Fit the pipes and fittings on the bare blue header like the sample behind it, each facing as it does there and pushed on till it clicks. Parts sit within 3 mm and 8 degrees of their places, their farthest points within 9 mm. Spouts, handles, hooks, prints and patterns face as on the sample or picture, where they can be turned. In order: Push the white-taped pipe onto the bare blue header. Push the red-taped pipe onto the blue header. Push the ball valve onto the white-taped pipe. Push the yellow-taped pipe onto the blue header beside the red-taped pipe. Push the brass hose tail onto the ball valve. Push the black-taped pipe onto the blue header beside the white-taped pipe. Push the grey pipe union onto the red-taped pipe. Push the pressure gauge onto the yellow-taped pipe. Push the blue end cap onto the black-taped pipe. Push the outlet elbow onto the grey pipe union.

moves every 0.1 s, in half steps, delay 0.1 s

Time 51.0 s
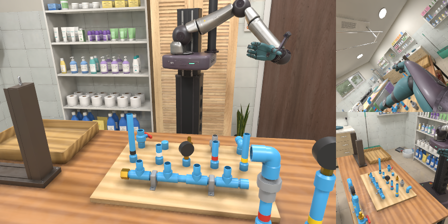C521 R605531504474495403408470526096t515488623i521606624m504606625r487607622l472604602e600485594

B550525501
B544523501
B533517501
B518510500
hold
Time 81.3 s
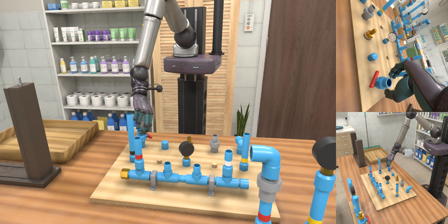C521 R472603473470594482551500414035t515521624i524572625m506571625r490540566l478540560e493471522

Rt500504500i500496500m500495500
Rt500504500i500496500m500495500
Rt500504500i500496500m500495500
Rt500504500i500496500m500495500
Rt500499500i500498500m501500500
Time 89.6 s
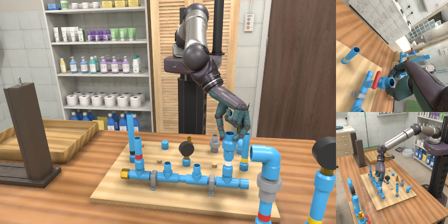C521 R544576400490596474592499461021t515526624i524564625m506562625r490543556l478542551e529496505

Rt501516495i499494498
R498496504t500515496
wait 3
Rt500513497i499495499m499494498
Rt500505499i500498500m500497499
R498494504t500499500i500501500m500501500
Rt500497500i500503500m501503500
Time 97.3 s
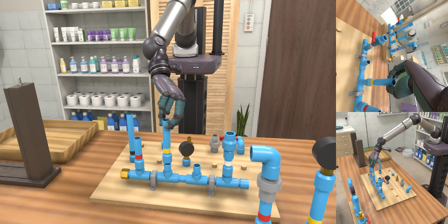C521 R499570409473592473570500428014t515531624i524562625m507560625r490542556l478542551e518478512

R500514503
R500506503
hold
hold
hold
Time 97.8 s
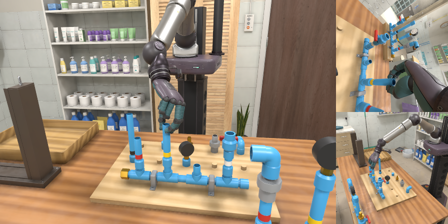C521 R499573409473592473570500428014t515531624i524562625m507560625r490542556l478542551e518479512

R500508503t502522492i498488496m499490495l500499501
R500520503t504532487i497483494m499485493
R500528503t504532486m499484492r500501500
R500530503t504532486l501500499
R500530503i496483493
R499536506
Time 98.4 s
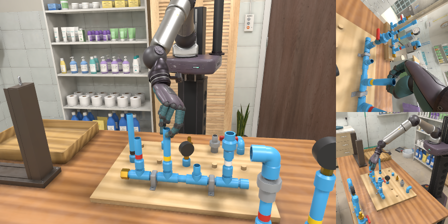C521 R499576408473592473570499428013t515532624i524561625m507560625r490543556l478541551e517481510

hold
R496534505
hold
hold
R496510505t505530488i499486495m498486494
R496490505t504526490i499488496m498489495
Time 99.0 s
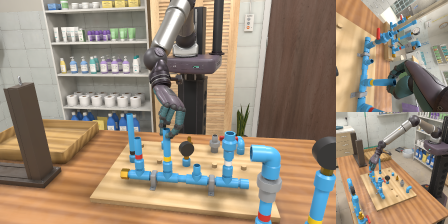C521 R500577408473592472570499428013t513532624i523560625m507559625r490543556l478541551e517482510

R498488504t504523492i499490497m499490496
R498488504t503520493i498491497m500491496
Rt503518494m500492496
Rt502517495m500492497
Rt502516495i499491497
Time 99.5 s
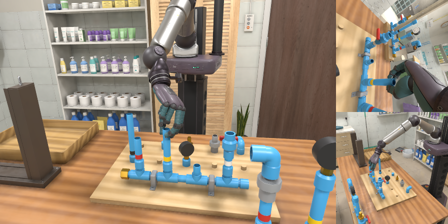C521 R499576409473593473570500428014t514532624i524561625m506560625r490543556l478541551e517481511

Rt501512497i499493498m500494498
Rt500504499i499498500m500498499
Rt500499500i499501500m500501500
R500480503t500497499i500503499m500503499
R500466507t500495499i500504499m499505499
R508452529500498500500t500488500i500512500m500514499r500499502l500500503
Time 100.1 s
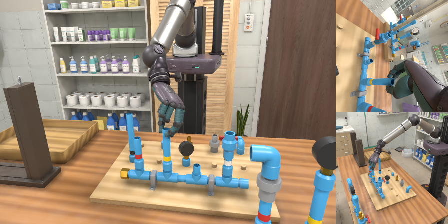C521 R499574409473592473570499428019t514529624i524564625m506562625r490543556l478541551e518479511

R518450556502496499500t500491500i500510500m500511500r500498506l500499503
R530478587502496499500i500506500r500499504l501498506e499426547
R538516608502494499500l500499504e485434548
R542552617503494498500r500498503l500500503e470450541
R542568617504494499500r500498504l500500502e462466532
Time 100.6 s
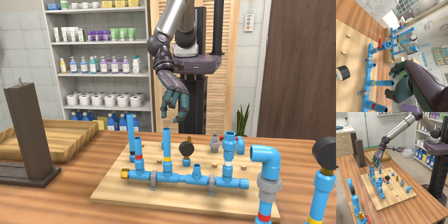C521 R505570423474593473572499430039t514520624i524574625m506574625r490541561l478540557e517465521

R541576616504494499500e453480524
R540578614502494499500r500500502l500500501e450492516
R540582614502494499500l500500501
R540584611502494499500r500501501
R540584607504494499500r500501501
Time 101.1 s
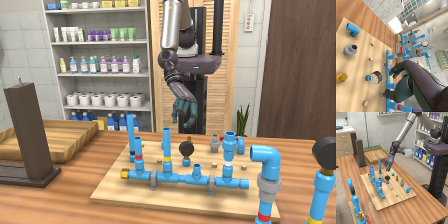C521 R514586447476593473575500433039t514519624i524574625m506574625r490540565l478540559e508463524

R535582598502494499500
R525568576l501499501
R516552553500498500500
R507530527
R502514513
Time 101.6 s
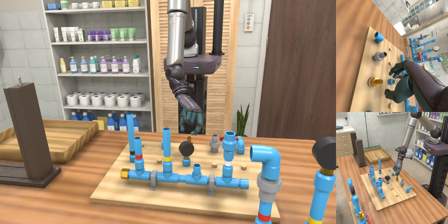C521 R520602464478594473577500436039t514519624i524574625m506574625r490540566l479539560e514468519

hold
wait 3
R500498500
hold
R500500500
hold
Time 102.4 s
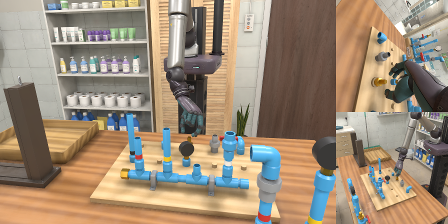C521 R520603464478594474577500436039t514519624i524574625m506574625r490540566l479539560e514469518

hold
hold
R501510502t501504500i500495500m501495500
R504520502
R504530502i500495500m500495500
R501532502t500503500i500495500m500495500
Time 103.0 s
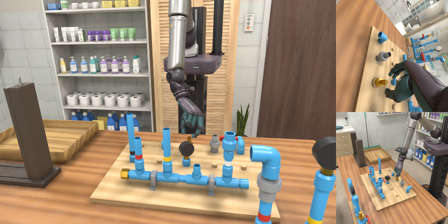C521 R521605464478594474577500436032t515523624i524570625m507570625r490540566l479539560e515471516

R500528503i500495500m500495500
R498522501t500503500i500495500m500495500
R501512502t500503500i500495500m500495500
R501506502t500503500i500495500m500495500
Rt500503500i500495500m500495500
